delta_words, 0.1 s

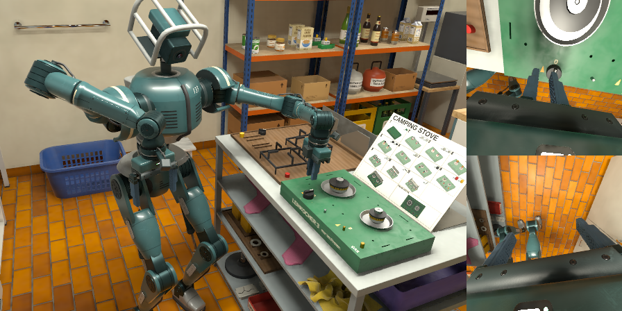R -191 626 982, 0 100 0, -72 0 -69, 110. L 307 705 1269, -2 100 4, 34 5 -94, 20. Base. Camera 1662, 2 45 89, 100 -4 0

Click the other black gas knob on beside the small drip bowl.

R right 0 tipaway 0 L right 12 up 4 away 52 cw 7 B500500500
